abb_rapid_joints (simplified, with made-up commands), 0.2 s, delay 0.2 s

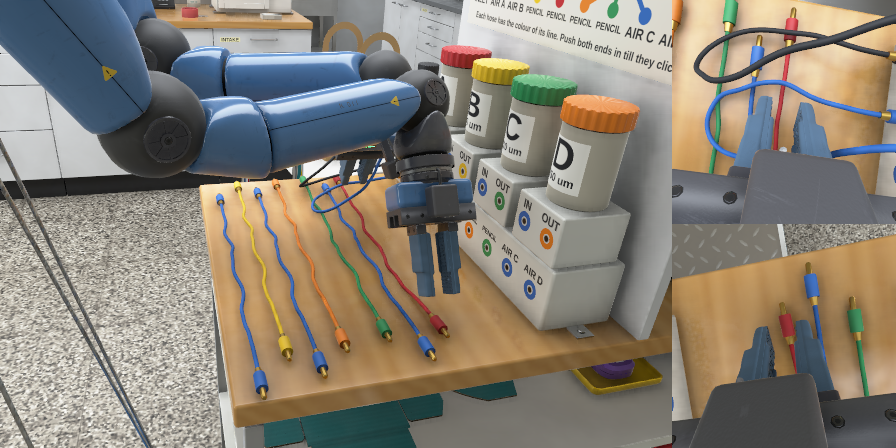R joints -16 26 69 -31 -103 101, 570 -190 51, -1 -53 -85, -100 0 0, 21. L joints -21 27 68 -32 -104 104, 569 148 57, 2 54 -84, 100 -3 0, 21. Torso joints 777. Base. Camera 286 -693 415, 26 85 -46, 96 -27 5
T_ROB_R: MoveAbsJ [-16.4,26.0,69.0,-31.4,-103.1,101.4], v10, fine, tool0;
T_ROB_R: g_MoveTo 21.0;
T_ROB_L: MoveAbsJ [-21.2,27.3,67.6,-31.6,-104.3,104.1], v10, fine, tool0;
T_ROB_L: g_MoveTo 21.1;
Set_torso [776.6];
Set_base [0.0,0.0,0.0];

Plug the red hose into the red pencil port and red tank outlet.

T_ROB_R: MoveAbsJ [-16.4,25.9,69.1,-31.4,-103.2,101.4], v10, fine, tool0;
T_ROB_L: MoveAbsJ [-20.8,28.1,65.6,-30.8,-103.8,106.1], v40, fine, tool0;
Set_base [-0.1,0.0,0.0];
